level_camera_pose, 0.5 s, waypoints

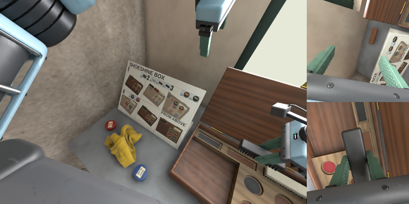R 319 344 122, -14 98 15, 61 -3 79, 34. L 164 104 346, 32 86 40, -52 51 -68, 88. Base. Head 17 46. Camera 509, 0 72 69, 100 0 0
R580586280486598515561497579034 L541526336532586540448551432088 B500500500 E500500

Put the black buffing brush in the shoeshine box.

R550597300484597519561495579001
